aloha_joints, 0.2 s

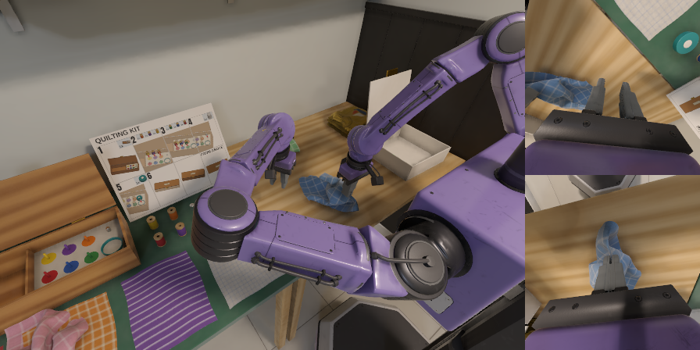R joints 148 -6 41 117 -20 -42 75, 370 -4 99, 5 0 -100, -1 100 0, 2. L joints 116 54 66 112 -50 -89 22, 484 192 156, 7 -11 -99, 85 53 0, 28. Torso joints 690. Base. Camera 4 541 717, 64 -38 -67, -53 -85 -2
[2.022, 0.948, 1.160, 1.946, -0.874, -1.559, 0.381, 0.30, 2.584, -0.108, 0.723, 2.045, -0.358, -0.736, 1.311, 0.02, 0.690, 0.000, 0.000, 0.000]

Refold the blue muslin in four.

[1.944, 0.830, 1.214, 1.831, -0.853, -1.554, 0.174, 0.30, 2.576, -0.124, 0.717, 2.055, -0.371, -0.705, 1.312, 0.03, 0.690, 0.000, 0.000, 0.000]
